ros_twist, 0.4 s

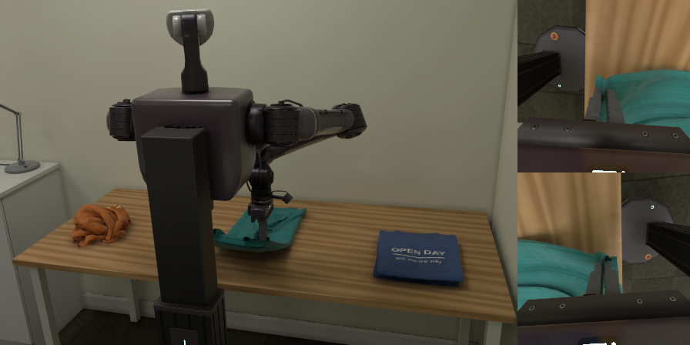R 264 -107 164, 0 1 -100, -100 1 0, 3. L 268 111 166, 1 0 -100, 100 -1 1, 8. Base. Camera -1230 -540 938, 90 27 -33, 27 -96 -5

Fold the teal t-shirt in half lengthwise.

right_twist: {linear: {x: 0.001, y: -0.002, z: 0.110}, angular: {x: 0.00, y: 0.00, z: 0.00}}
right_gripper: {position: 0.000}
left_twist: {linear: {x: 0.003, y: -0.001, z: 0.107}, angular: {x: 0.00, y: 0.00, z: 0.00}}
left_gripper: {position: 0.008}
cmd_vel: {linear: {x: 0.000, y: 0.000}, angular: {z: 0.000}}
